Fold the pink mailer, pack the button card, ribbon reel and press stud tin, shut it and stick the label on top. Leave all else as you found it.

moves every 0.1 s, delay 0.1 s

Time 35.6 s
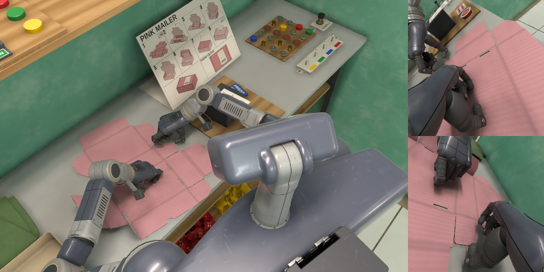C551 R463775466482598494406481472026t516519606i516575608m506544574r490541566l478539559e561733440 L449779424500600501432501427017t516475603i517428605m506456567r490460560l479460554e414733331

Lt500506503m500500503r500500502l500501502
Li499497503m500500503r500500503
Lm500500502l501500502
R500505500 Lm500500502r500500502l501500502
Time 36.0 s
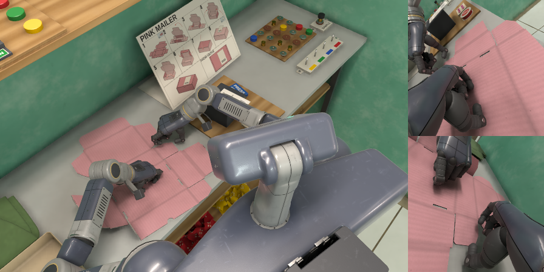C551 R463775466482598494406481472026t516519606i516575608m506544574r490541566l478539559e561732440 L449779424500600501432501427017t516475604i517428605m506456570r490459563l478461556e414733331

R501512500
R499513499
R496507497 Lm500500501r500500501
R494505495
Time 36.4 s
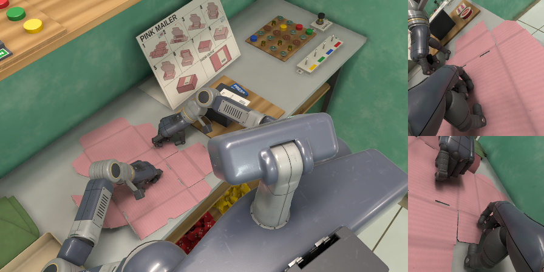C551 R463778466482598495406481472026t516519606i516575608m506544574r490541566l478539559e561734439 L449779424499600501432500427017t516475604i517428605m506456572r490459564l479461558e414733331

R494505495500500500500 Ll500500501
R495503495
R495501496
R495498496
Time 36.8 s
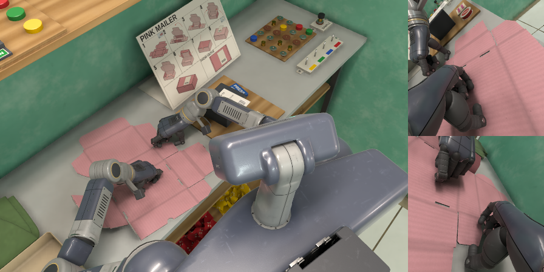C551 R462778465482598495406481472027t515517607i516575608m506544574r490541566l478539559e560734439 L449779424499600501432500427017t516475604i517429605m506456573r490459565l479461559e414733331

R494493495t502502499
R493489495t502503499e500494504 Lm500500501
R492486493
R489484491t503504498
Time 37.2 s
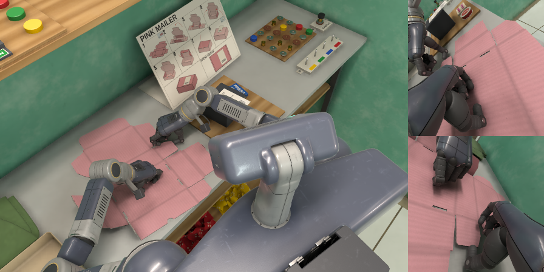C551 R462775465482598495406481472028t515516608i516575608m506544574r490541566l478539559e560732440 L449779424499600501432500427018t516475604i517429605m506456573r490459565l479461559e414733331

R486483488t503505498
R491486491
R503495500t504505498
R511506507
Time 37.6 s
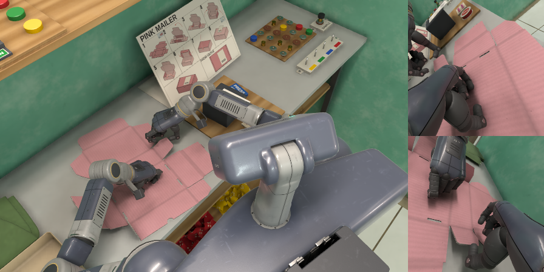C551 R459768462482598495406481471025t516520606i516575608m506544574r490541566l478539559e559730441 L449779423499600501432500427018t516476604i517429605m506456573r490459565l479461559e414733331

R513516510t500499501
R509523507t498497501
R503525503e499506495
R494518496e496503497
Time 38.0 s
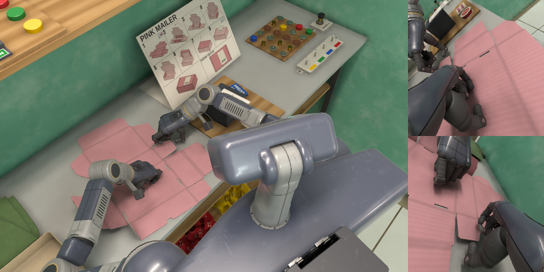C551 R464775466481598495406481472025t517519606i516575608m506544574r490541566l478539559e561733439 L449779423499600501432500427018t516475604i517428605m506456573r490459565l479461559e413733331

R485508489
R481496486t501500501
R481483486
R480473486499500502500
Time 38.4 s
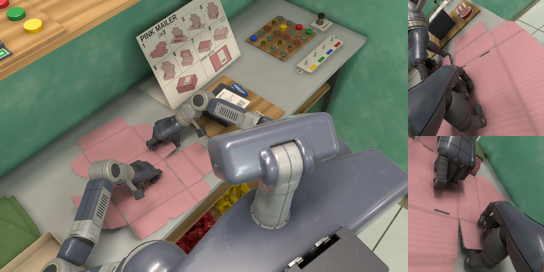C551 R458777462482598495406481472026t516518606i516575608m506544574r490541566l478539559e559733439 L449779423499600501432500427018t516475604i517428605m506456573r490459565l479461559e414733331

R477472483498500507500
R473481481498500508500e492501499
R470494478498500505500t500500499e486501499
R470507479500500500500e480500498
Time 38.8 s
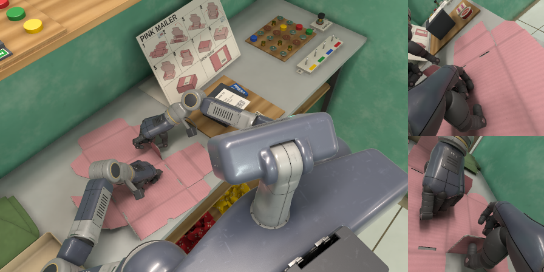C551 R447767454474596492408472472026t517518607i516575608m506544574r490541566l478539559e555732440 L449779423499600501432500427018t516476604i517429605m506456573r490459565l479461559e414733331

R475519482502501494500e476496499
R482522488502501492500e479494500
R490518494502500494500
R500501500502500496500
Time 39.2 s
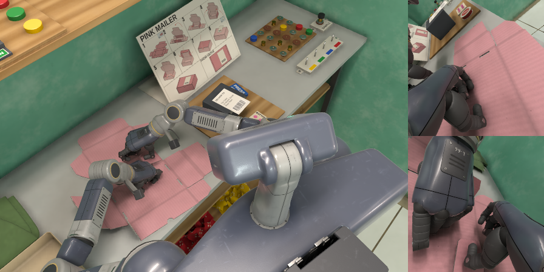C551 R438774447481598494406481472026t517518606i516575608m506544574r490541566l478539559e546730439 L449779423499600501432500427018t516475604i517428605m506456573r490459565l479461559e414733331

R509474506
R520462511500500500500
R532466514e528490510
R540477508e536496505
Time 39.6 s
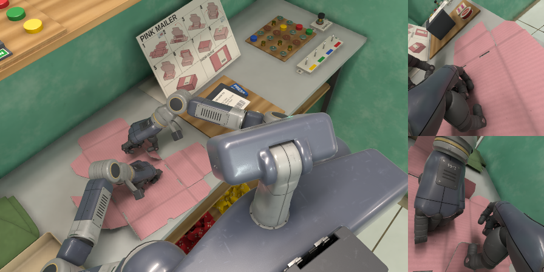C551 R444763450483598496406483472026t517518606i516575608m506544574r490541566l478539559e548727442 L449779423499600501432500427018t516475604i517428605m506456573r490459565l479461559e414733331

R544489495e542507497
R545499482e544514490
R544506475499500500500e544517485
R542508472
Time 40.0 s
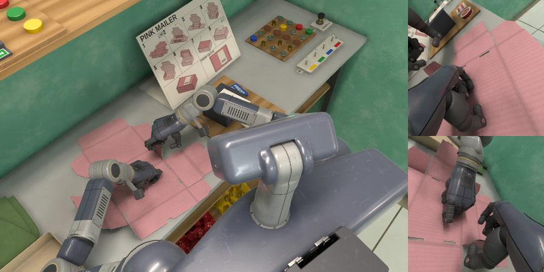C551 R464759446483598496406482472026t517518606i516575608m506544574r490541566l478539559e566729441 L449779423499600501432500427018t516476604i517429605m506456573r490459565l479461559e414733331

R541509471499499500500
R541511471
R541514472e538517466
R536522476499500500500e534516463
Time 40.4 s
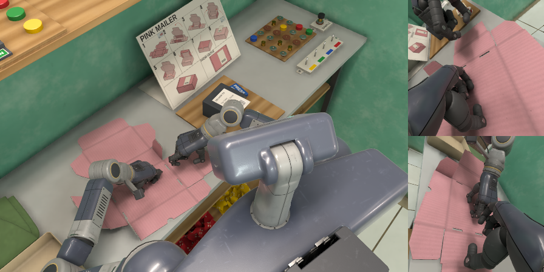C551 R483763434482598495406481472026t517518606i516575608m506544574r490541566l478539559e585738430 L449779423499600501432500427018t516476604i517429605m506456573r490459565l479461559e414733331

R527533481
R516531488
R506516495
hold
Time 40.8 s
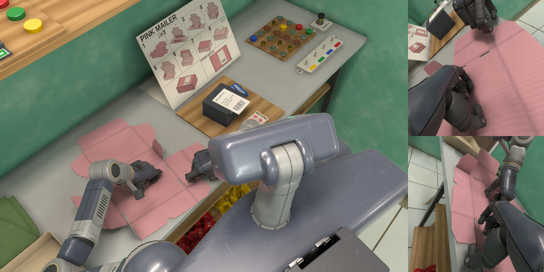C551 R493775427481598495406481472026t517518606i516575608m506544574r490541566l478539559e596745414 L449779423499600501432500427018t516476604i517429605m506456573r490459565l479461559e414733331

hold
hold
R497509500500499500500
R495515500
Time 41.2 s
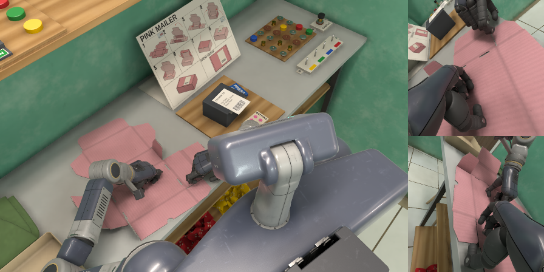C551 R493775427482598495406481472026t517518606i516575608m506544574r490541566l478539559e596745413 L449779423499600501432500427018t516476604i517429605m506456573r490459565l479461559e414733331

R494511498500499500500
R494505497
R493505497
R494504497t501500501
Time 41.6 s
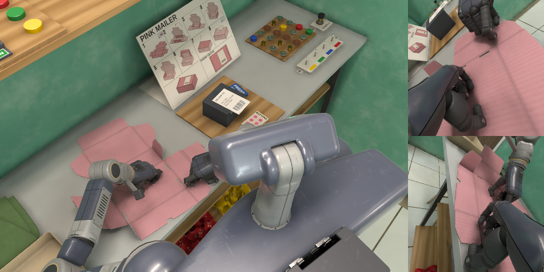C551 R491778426482598495406481471026t516518606i516575608m506544574r490541566l478539559e595746413 L449779423499600501432500427018t516476604i517429605m506456573r490459565l479461559e414733331

R495503497
R495500497
R494496497
R494491496
